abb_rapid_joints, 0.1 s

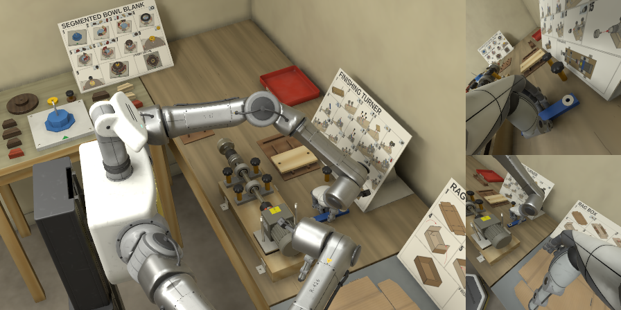R joints 53 89 -42 118 -80 64 -159, 477 -266 248, -22 12 -97, 89 43 -15, 104, tips 9 -10 133, 25 112 135, 6 113 135, -11 113 131. L joints 96 15 -122 56 -74 88 -29, 641 80 16, 0 2 -100, 14 -99 -2, 22, tips 15 -28 134, 26 -66 136, 6 -67 135, -11 -46 60. Torso joints 709. Base. Camera 127 -1173 1492, 14 73 -66, 96 -26 -9
T_ROB_R: MoveAbsJ [52.6,89.4,-41.5,118.1,-80.1,63.9,-158.6], vmax, fine, tool0;
T_ROB_R: g_MoveTo 103.7;
T_ROB_R: Set_thumb [8.8,-10.0,133.1];
T_ROB_R: Set_index [24.9,112.3,134.9];
T_ROB_R: Set_middle [6.5,112.7,135.3];
T_ROB_R: Set_ring [-11.4,113.1,131.3];
T_ROB_L: MoveAbsJ [96.4,14.7,-121.7,55.6,-74.3,87.6,-29.4], vmax, fine, tool0;
T_ROB_L: g_MoveTo 22.4;
T_ROB_L: Set_thumb [14.9,-27.9,133.7];
T_ROB_L: Set_index [25.9,-66.1,136.0];
T_ROB_L: Set_middle [6.4,-67.0,135.2];
T_ROB_L: Set_ring [-10.7,-46.3,59.9];
Set_torso [708.9];
Set_base [0.0,0.0,0.0];

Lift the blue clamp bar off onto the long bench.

T_ROB_R: MoveAbsJ [52.6,89.5,-41.5,118.2,-80.0,63.9,-158.6], vmax, fine, tool0;
T_ROB_R: Set_thumb [8.8,-9.9,133.1];
T_ROB_R: Set_index [24.9,112.2,134.9];
T_ROB_R: Set_middle [6.5,112.7,135.4];
T_ROB_R: Set_ring [-11.4,113.0,131.4];
T_ROB_L: MoveAbsJ [97.4,15.2,-121.5,56.4,-74.1,88.2,-29.4], vmax, fine, tool0;
T_ROB_L: g_MoveTo 36.2;
T_ROB_L: Set_thumb [13.9,-20.4,133.7];
T_ROB_L: Set_index [25.8,-76.1,135.5];
T_ROB_L: Set_middle [6.4,-75.0,135.1];
T_ROB_L: Set_ring [-10.7,-45.3,63.4];
Set_base [-0.1,0.0,0.0];
